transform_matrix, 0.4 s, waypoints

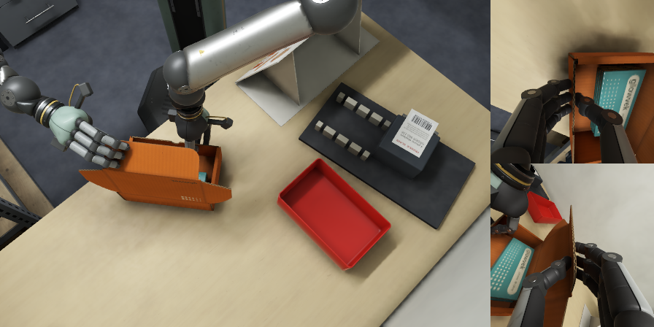R 604 101 1063, 25 94 -21, 52 5 86, 0, tips 0 -8 144, 23 10 147, 0 7 147, -23 5 145. L 481 210 885, 14 1 -99, 99 3 14, 0, tips 0 9 144, 23 -9 146, 0 -7 147, -23 -6 146. Base. Camera 848 434 1838, -34 -9 -94, -23 97 -1
right matrix: -0.818 0.516 0.254 0.604 0.327 0.054 0.943 0.101 0.473 0.855 -0.213 1.063; gripper: 0.000; thumb: 0.000 -0.008 0.144; index: 0.023 0.010 0.147; middle: 0.000 0.007 0.147; ring: -0.023 0.005 0.145
left matrix: -0.036 0.990 0.139 0.481 0.999 0.035 0.008 0.210 0.004 0.139 -0.990 0.885; gripper: 0.000; thumb: 0.000 0.009 0.144; index: 0.023 -0.009 0.146; middle: 0.000 -0.007 0.147; ring: -0.023 -0.006 0.146
base: 0.000 0.000 0.000

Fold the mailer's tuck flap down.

right matrix: -0.923 0.242 0.300 0.600 0.315 0.022 0.949 0.099 0.223 0.970 -0.096 1.047; thumb: 0.000 0.011 0.134; index: 0.023 -0.007 0.140; middle: 0.000 -0.004 0.142; ring: -0.023 0.001 0.144
left matrix: -0.034 0.990 0.140 0.481 0.999 0.033 0.010 0.210 0.006 0.140 -0.990 0.885; thumb: 0.000 -0.007 0.136; index: 0.023 0.000 0.142; middle: 0.000 0.001 0.143; ring: -0.023 -0.003 0.145
